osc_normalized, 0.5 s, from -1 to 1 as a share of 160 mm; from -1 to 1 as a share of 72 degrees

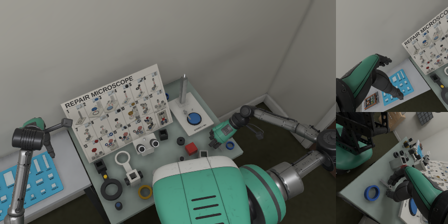R 381 -326 21, 23 4 -97, -17 98 0, 21, tips 15 29 125, 24 64 126, 6 65 125, -10 40 66, -21 39 59. L 540 296 341, 0 0 -100, -100 0 0, 96, tips 15 12 123, 21 -106 124, 4 -106 125, -13 -107 122, -28 -104 102. Base. Camera -44 184 1229, 47 -27 -84, -48 -88 2

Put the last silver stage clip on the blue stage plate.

[0.002, 0.000, -0.020, 0.000, 0.000, 0.000, 0.82, -0.001, 0.044, 0.000, 0.000, -0.034, -0.001, 0.000, -0.032, 0.000, 0.000, 0.000, 0.000, 0.000, 0.000, 0.000, 0.000, 0.000, 0.000, 0.000, 0.000, 0.000, -1.00, 0.000, 0.000, 0.000, 0.000, 0.000, 0.000, 0.000, 0.000, 0.000, 0.000, 0.000, 0.000, 0.000, 0.000, 0.000, 0.000, 0.000, 0.000]
